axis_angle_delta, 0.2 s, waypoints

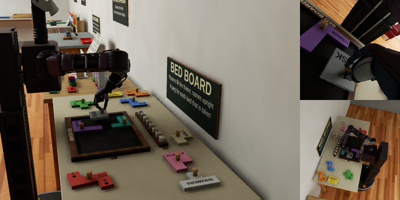R 313 -65 80, 3 -1 -100, -99 14 -4, 10, tips 13 30 106, 19 52 104, 1 53 104, -8 34 54, -18 33 49. Base. Camera 80 -1628 641, 28 91 -32, 96 -29 0

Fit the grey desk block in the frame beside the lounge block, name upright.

position: 0.0 0.0 -0.1; rotation: 0.27 0.60 -0.75 0.8; gripper: 0.0; thumb: 0.1 1.7 -0.6; index: -0.1 -0.8 -0.3; middle: 0.2 -0.9 -0.4; ring: 0.0 0.0 0.0; little: 0.0 0.0 0.0
base: 0.0 0.0 0.0
